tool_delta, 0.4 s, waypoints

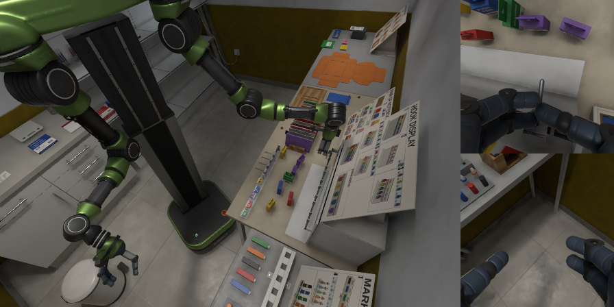R -480 801 131, 19 77 -61, -95 -1 -31, 64, tips 0 -41 145, 12 40 146, -12 40 146. L 351 819 637, -15 95 -28, 47 31 82, 0, tips 0 7 128, 12 -6 130, -12 -6 130. Base. Camera 996, -9 77 63, 99 12 0

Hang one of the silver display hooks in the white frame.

R500500500500500500501t500500500i500500500m500500500 L492501501490500498500t500484486i500512492m500512492 B500500500
